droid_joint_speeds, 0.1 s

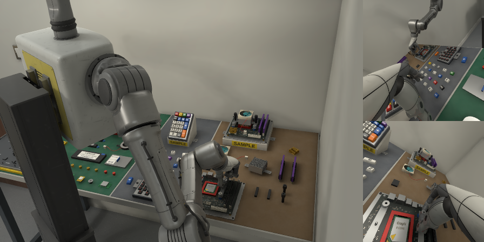R joints -10 40 -38 125 -2 -61 45, 415 -245 35, 2 2 -100, 99 14 2, 0, tips 18 40 122, 19 64 124, 7 49 67, -11 47 61. L joints 27 72 -65 139 58 -42 -11, 378 191 133, 0 0 -100, -14 99 0, 104, tips 9 10 133, 25 -112 135, 7 -113 135, -11 -113 131. Torso joints 905. Base. Camera -307 -903 880, 54 67 -51, 75 -66 -7

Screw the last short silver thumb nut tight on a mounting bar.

[-0.05, -1.21, 0.25, -0.38, -1.26, -1.16, 1.04, 1.00, 0.000, 0.000, 0.000, 0.000, 0.000, 0.000, 0.000, 0.000, 0.000, 0.000, 0.000, 0.000, 0.00, -0.01, 0.00, -0.01, 0.00, 0.00, 0.00, 0.00, 0.000, 0.000, 0.000, 0.000, 0.000, 0.000, 0.000, 0.000, 0.000, 0.000, 0.000, 0.000, 0.004, 0.000, 0.000, 0.00]
